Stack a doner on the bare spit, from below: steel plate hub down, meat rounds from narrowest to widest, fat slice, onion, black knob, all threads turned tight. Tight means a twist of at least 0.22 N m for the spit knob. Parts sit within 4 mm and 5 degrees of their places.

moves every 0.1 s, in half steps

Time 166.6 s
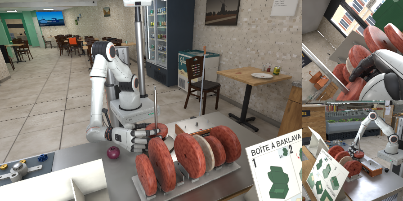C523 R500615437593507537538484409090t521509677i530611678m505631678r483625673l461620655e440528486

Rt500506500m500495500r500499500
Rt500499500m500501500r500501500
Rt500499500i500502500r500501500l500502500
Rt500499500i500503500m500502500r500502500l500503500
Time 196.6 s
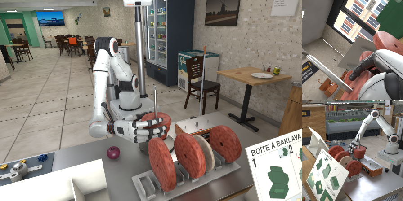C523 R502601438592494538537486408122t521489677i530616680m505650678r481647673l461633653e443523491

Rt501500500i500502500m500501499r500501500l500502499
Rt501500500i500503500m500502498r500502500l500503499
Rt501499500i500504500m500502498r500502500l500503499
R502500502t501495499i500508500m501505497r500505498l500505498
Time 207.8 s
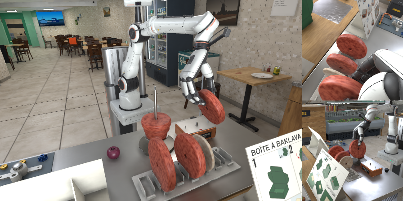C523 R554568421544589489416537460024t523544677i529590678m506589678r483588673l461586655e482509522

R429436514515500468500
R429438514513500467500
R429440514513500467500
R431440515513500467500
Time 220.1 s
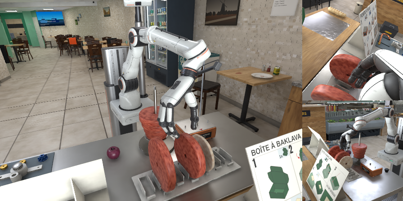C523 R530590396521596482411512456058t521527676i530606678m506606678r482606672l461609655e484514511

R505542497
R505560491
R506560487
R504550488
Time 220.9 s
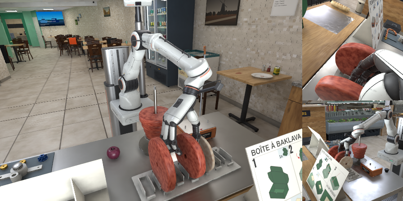C523 R532606393522596482411512456058t521527676i530606678m506606678r482606672l461609655e487518506

Rt500504500i500496500m500497500r500498500l500497500
Rt500506500i500494500m500495500r500496500l500495500
Ri500494500m500495500r500496500l500495500
Rt500504500i500494500m500495500r500496500l500495500
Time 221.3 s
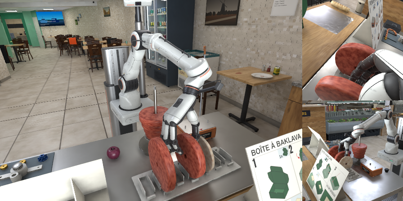C523 R532606393522596482411512456048t521532676i530601678m506601678r482603672l461605655e487518506

Rt500503500i500494500m500495500r500496500l500495500
Rt500503500i500494500m500495500r500496500l500495500
Rt500503500i500494500m500495500r500496500l500495500
Rt500503500i500494500m500495500r500496500l500495500
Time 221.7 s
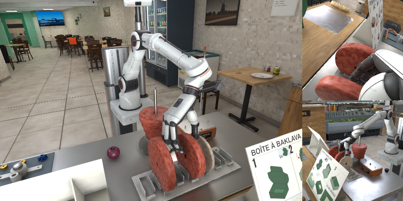C523 R532606393522596482411512456037t521536676i530593678m506595678r482598672l461598655e487518506

Rt500504500i500494500m500495500r500496500l500495500
Rt500504500i500494500m500495500r500496500l500495500
Rt500499500i500494500m500495500r500496500l500495500
Ri500498499m500495500r500496500l500495500
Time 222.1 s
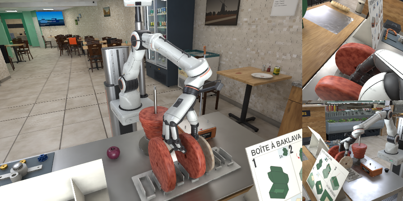C523 R532606393522596482411512456029t521538677i530587679m506589678r482593672l461593655e487518506

Rm500495500r500496500l500495500
Rm500495500r500496500l500495500
Rt501512498i499493499m500498499r500492500l500494500
Rt502525494i499487497m500496497r500492500
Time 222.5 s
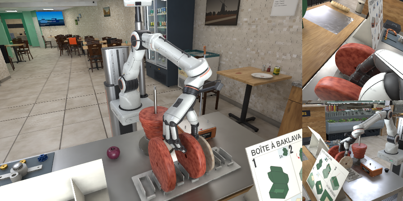C523 R532606393522596482411512456027t521536677i530585678m506585679r482586672l460585655e487518506

Rt503533490i499483494m500493496
Rm500492496r501496499
Rt502532490i499481493m500491496r501495498l500498500
hold
Rm501491497
R498496502
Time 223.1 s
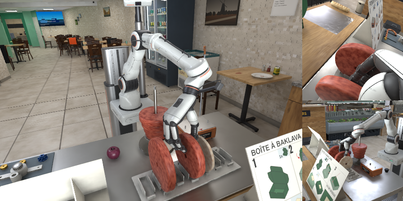C523 R532606393521596482411511456024t522539676i530584678m506585678r482584673l460581655e488518506

R495480505
R492458511
R492432517
R489416521500500498500
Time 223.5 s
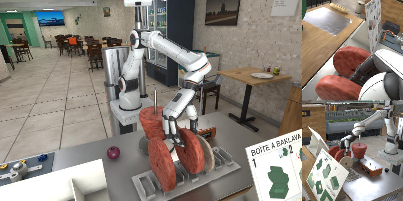C523 R531599395521596482411511456024t522539676i530585678m506585678r482584673l460581655e486515509

R487412520501500494500
R485416518503500490500
R479416517506500483500
R475416517512500473500
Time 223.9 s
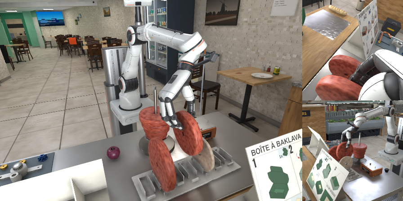C523 R529582399528595484412519456024t522539676i530585678m506585678r482584673l460581655e480511514

R474420515513500465500
R476428513513500463500
R474432513515500466500
R474432513515500466500
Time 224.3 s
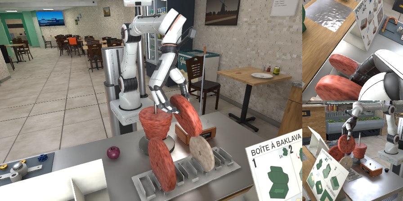C523 R526569402548587493419541459024t522539676i530585678m506585678r482584673l460581655e473508517

R476432515513500463500t500531490i499480493l501499500
R476432515513500463500
R475436517513500465500
R475442517515500466500
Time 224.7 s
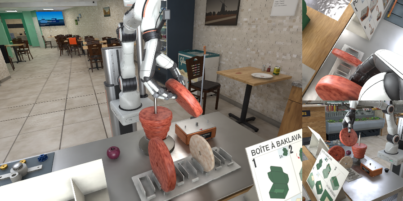C523 R522553405571571502434567466024t522539676i530585679m506585678r482584673l461581655e467507517

R473448520515500464500
R468454524513500463500
R466462530515500464500
R465470534515500466500
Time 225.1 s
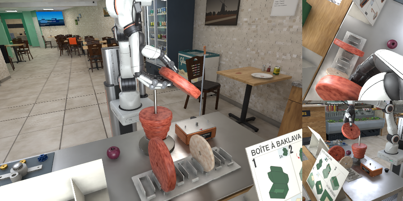C523 R517542410587550508454585475024t522539676i530585679m506585678r482584673l461581655e462506519

R461482537515500466500
R456490542513500463500
R449504549513500463500
R446518557515498466500
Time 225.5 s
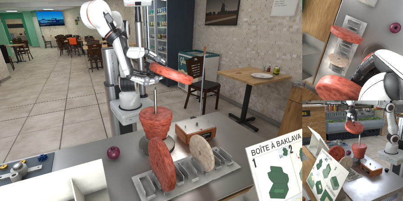C523 R508539419596525511477596484024t522539676i530585679m506585678r482584673l461581655e457504525

R441528560515498466500
R441534562515498466500t499531490
R450538556514498470500
R461544545511498477500
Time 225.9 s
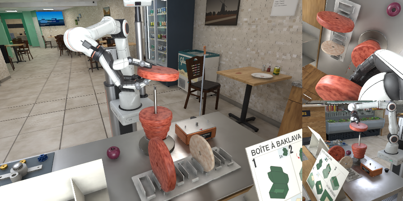C523 R496545431599499512501600494024t522539676i530585679m506585678r482584673l461581655e454503531

R476546527508498487500
R490542513505498493500
R499526506
R501508504
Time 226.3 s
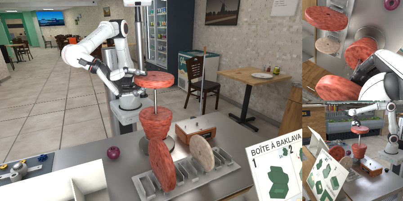C523 R492553435599492512508600497024t522539676i530585679m506585678r482584673l461581655e453503531

hold
hold
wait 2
R502496502
Rt498531490i499479492
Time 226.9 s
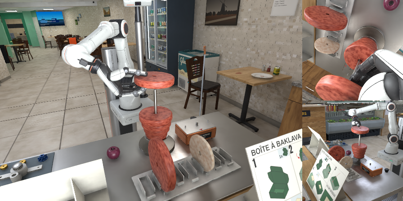C523 R493553435599493512507600497024t522539676i530585679m506585678r482584673l461581655e453503531

R502496502
hold
hold
R502510502501500492500
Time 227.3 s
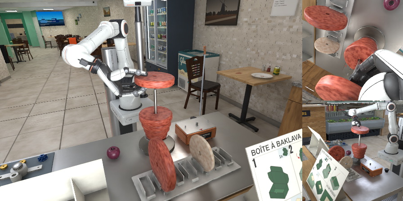C523 R493553435599493512508600497024t522539677i531585678m506585678r482584673l461581655e453503531

R504522501504500486500
R504528501
R502522502503500494500
R499518504
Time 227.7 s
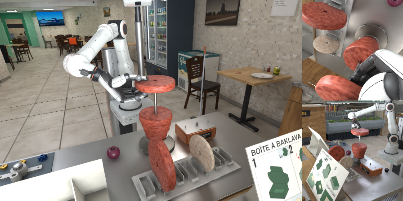C523 R494559435598487512513599500024t522539677i531585678m506585678r482584673l461581655e452504528

R500518502
R500520502
R500522502
R500526502
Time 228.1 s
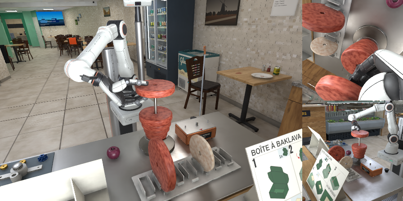C523 R493564435598487512513599500024t522539677i531585678m506585678r482584673l461581655e452504526

R500532502
R500532502
R500522502
R500510502
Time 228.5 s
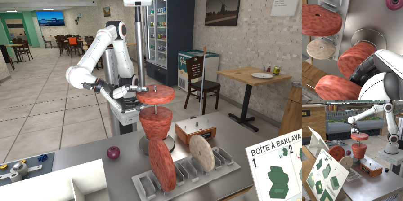C523 R493571435598487512513599500024t522539677i531585678m506585678r482584673l461581655e451505524

hold
hold
R498500502499500506500t498523494i498484495m500494498r500496499
R496502501498500512500t499508498i499495498m500498499r500499500
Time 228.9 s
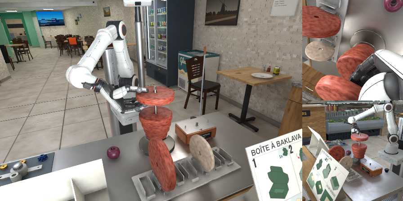C523 R493572435599491512510600499025t522539677i530585679m506585678r482584673l461581655e451505524

R496500501498500514500t500499500i500501500m500501500r500501500l500501500
R496498501498500512500t500499500i501501500m500501500r500501500l500502500
R496498501498500512500t500498500i501500500m500501500r500502500l500503500
R494502501500500514500t500497499i500500499m500501499r500502499l500503500
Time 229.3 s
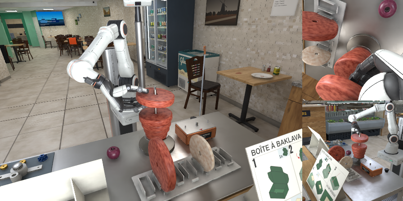C523 R492573435599501512500600498031t522537677i531589679m506588679r482587673l461584655e452504527

R494502501500500514500t500495500i500505499m500506499r501505499l500507500
R496502501498500514500t500492500i499513499m500510499r501510499l500513500
R496502501498500514500i499514499m500512499r501509499l499518500
R496500501500500514500t500498500i498510498m500511498r500511499l500514499
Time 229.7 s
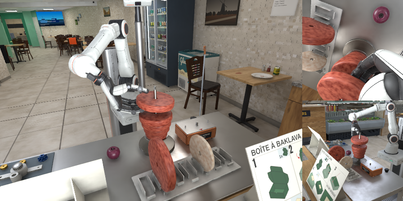C523 R492574435599511512489599497052t522529676i530604678m506602678r483600673l460601656e453504529

R494500501500500514500t500502500m500507499r500510499l500508499
R496500501500500514500i499501499l500502500
R496500501500500514500i500497500m500499500
R496500501498500516500i500495501m500497500r499497500
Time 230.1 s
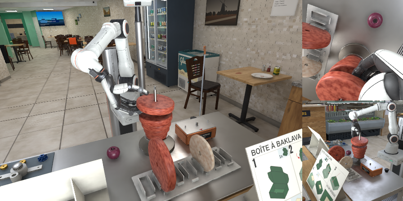C523 R491576434597522512479598497055t522532676i529608677m506608677r483608672l460606655e454503531

R496502501498500516500i500494501m500496500r499495501l501499500
R496502499498500514500i500493500m500495500r500495501
R492504499500500514500i500493500m500495500r500495501
R492504501500500514500i500494500m500495500r500496500
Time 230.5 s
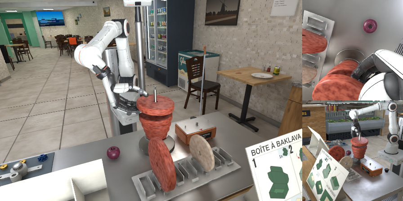C523 R490577434594531512469595496050t522532676i529603678m506603678r482603673l461605655e455503533

R492506501498500514500
R492508501498500516500i500496499r500498499
R492508501498500516500
R490508501498500514500i501498499
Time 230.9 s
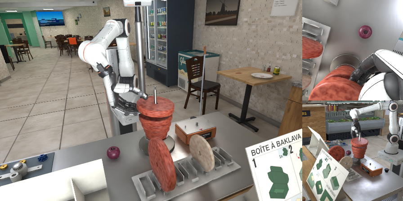C523 R488580434590542511458591495047t522532676i529600678m506600678r482601672l461605655e456502534

R488512500499500510500
R484516500499500508500m500501500
R482520500
R480522499i500499500r500501500
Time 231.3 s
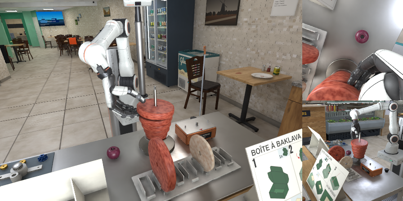C523 R484584434588546511454589494045t522532676i530596677m506599677r482600672l461605655e456502534

R476522499
R470516498i500505501m500503501
R462504497i499501500
R458498498
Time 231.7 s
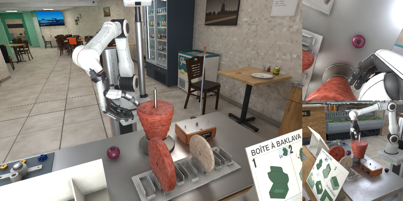C523 R478587433588546511454589494048t522532676i530600678m506602678r482601672l461605655e455503532

R472496498
Ri500501500
Rm500499500
hold
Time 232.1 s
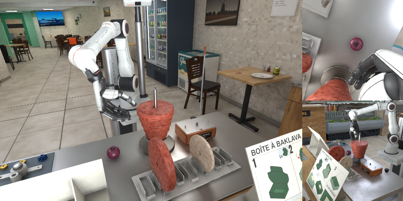C523 R475586432588546511454589494048t522532676i529601678m506601678r482601672l461605655e454503531

R498496502
R486476500500500502500
R477454495497500504500t499497500i500503500m500504500r500504500l500503500
R481442477494500513500t499495500i500505500m500505500r500505500l500505500
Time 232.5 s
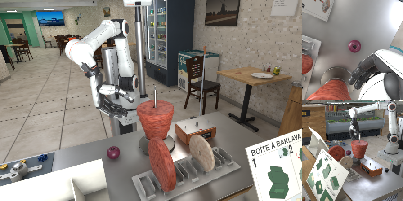C523 R471580431587549510452587493051t521530676i529603678m506603678r482604672l461607655e454503532

R497446461489498523500
R523466453486496530500
R541488451483494532500
R550500448481494532500
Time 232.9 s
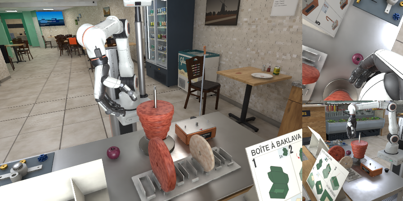C523 R476575421573568507434573482058t521527676i529606678m506606678r482606672l461610655e456503531

R548500448481496532500
R547500450481498532500
R549500450481498532500
R549502452482496530500
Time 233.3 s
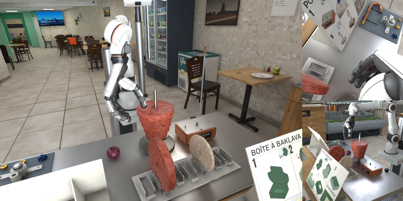C523 R485577409554584499419552472058t521527676i529606678m506606678r482606672l461610655e460504527

R549502452482496530500
R549504452481496532500
R549504450479496531500
R549504452482496530500
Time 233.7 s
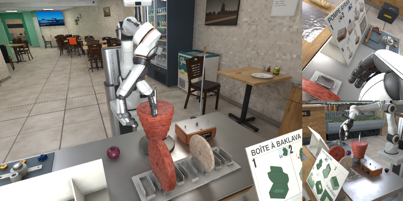C523 R494578398533594489411527464058t521527676i529606678m506606678r482606672l461610655e466506521

R549506452482496530500
R549512452482496530500
R547522454482496528500
R533536464487498518500
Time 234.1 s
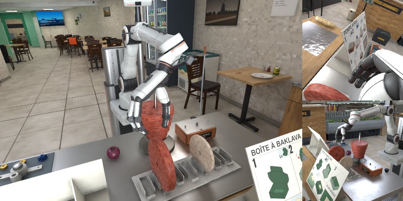C523 R502581388514597479409505459058t521527676i529606678m506606678r482606672l461610655e475511512

R517544476493498509500
R503528490
hold
hold
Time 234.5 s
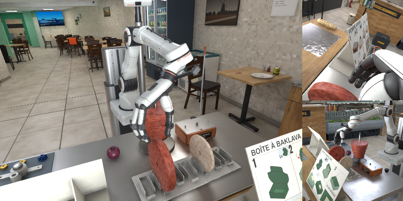C523 R505587385510597476409500458058t521527676i529606678m506606678r482606672l461610655e478513509

R498498502
hold
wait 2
R496500501
hold
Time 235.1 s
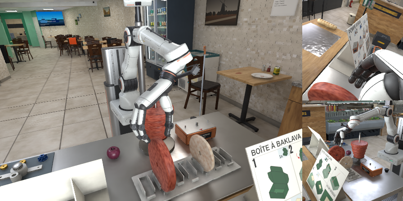C523 R504588385511597476409500458058t521527676i529606678m506606678r482606672l461610655e478513509

R498498502
hold
hold
R503520496
R506542489
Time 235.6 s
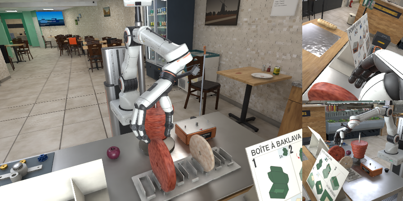C523 R505589384511597476409500458058t521527676i529606678m506606678r482606672l461610655e478513509

R506560485
R506562485
R504554488
R503538492
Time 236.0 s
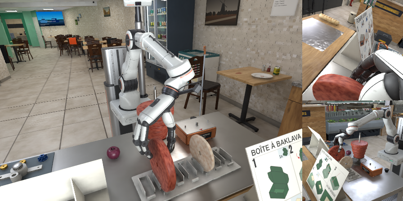C523 R506602381511597477409500458058t521527676i529606678m506606678r482606672l461610655e481517504

R500516498
R500504502
hold
Rt500504500i500498500m500497500r500498500l500498500
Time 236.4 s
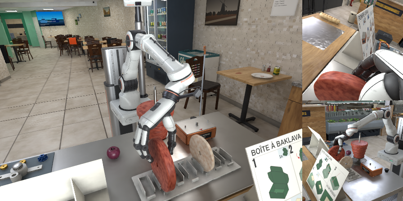C523 R507604381511597476409500459058t521527676i529606678m506606678r482606672l461610655e481517503

Rt500506500i500496500m500495500r500495500l500496500
Ri500496500m500495500
Rt500504500i500496500m500495500r500496500l499496500
Rt500503500i500496500m500495500r500496500l499496500
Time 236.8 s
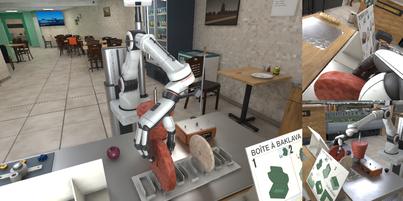C523 R507604381511597476409500459046t521533676i529602678m506600678r482601672l461606655e481517503

Rt500503500i500496500m500495500r500496500l500496500
Rt500503500i500496500m500495500r500496500l500495500
Rt500504500i500496500m500495500r500496500l500495500
Rt500504500i500496500m500495500r500496500l500495500
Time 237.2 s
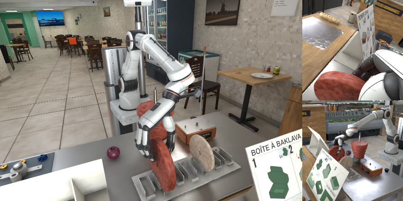C523 R507604381511597476409500459037t521537677i529596678m506593678r482596672l461599655e481517503

Rt500504500i500496500m500495500r500496500l500495500
Rt500504500i500496500m500495500r500496500l500495500
Rt500504500i500496500m500500499r500496500l500494500
Rt500504500i500496500m500501499r500496500l500494500
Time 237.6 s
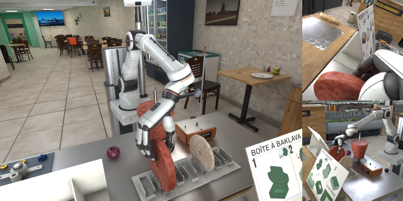C523 R506604381511597476409500458028t521541677i529591678m506590678r482591672l461593655e481517503

Rt500499500i500499500r500496500l500494500
Rt501510497i500495499m500495499r500496500l500498500
Rt502522493i500489497m500492498r500498499
Rt503531490i500485495m500490497r501496499
hold
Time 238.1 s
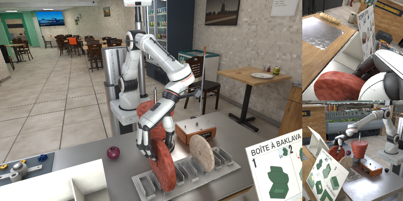C523 R506604381511597476409500458024t522544676i530590678m505589678r483588673l461588655e481517503

Ri499485495m500490497l500499500
hold
Rr500495498
R498496502
R497480506
R494458511
R492428517
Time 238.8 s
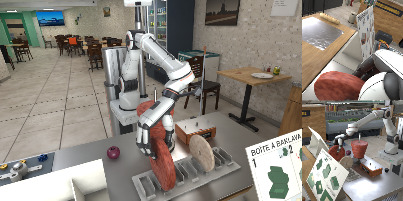C523 R506603381511597477409500458024t522544676i529590678m505589678r482588672l461588655e481516504

R489402523500502498500
R487392524503502494500
R487392524506500487500
R485400522509500477500
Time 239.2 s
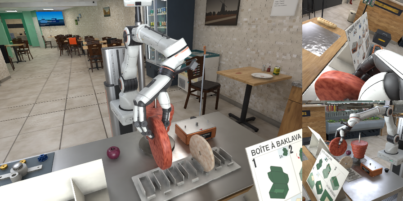C523 R504582386515596479409505459024t522544676i529590678m505588678r482587672l461587655e476512511

R485404520510500469500
R485412518513500467500
R486414516513498465500t501529490i500484495r500498499
R488418516513498465500
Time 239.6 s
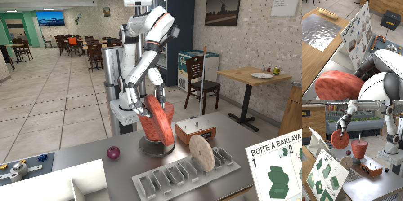C523 R503563390537592487413529460024t523544676i529590678m505588678r482587672l461587655e471510513

R488416516513500465500
R488416516513500465500
R488420516513500463500
R487422518513498463500
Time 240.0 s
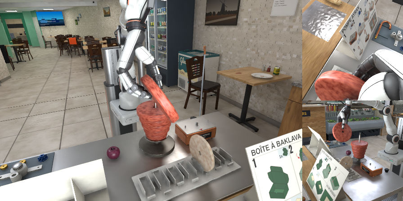C523 R502546394559581496423554465024t522544676i530590678m505589678r482587672l461587655e467511509

R487424520513498465500
R489432523513500463500t500528490m501490496
R488442527513500463500
R488454531513498463500
